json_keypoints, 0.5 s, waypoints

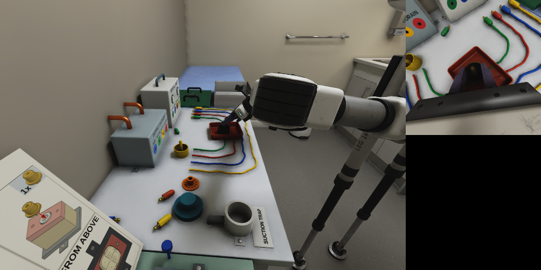R 534 -449 66, 54 -48 -69, -67 -74 0, 34. Camera 805 233 438, -20 -83 -52, -97 24 -1
{"arm": {"points": [469.3, -390.8, 149.1, 552.2, -428.6, 66.6, 516.1, -468.8, 66.4]}}

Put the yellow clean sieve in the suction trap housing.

{"arm": {"points": [518.2, -356.9, 180.3, 604.3, -389.7, 98.8, 571.1, -432.3, 98.8]}}
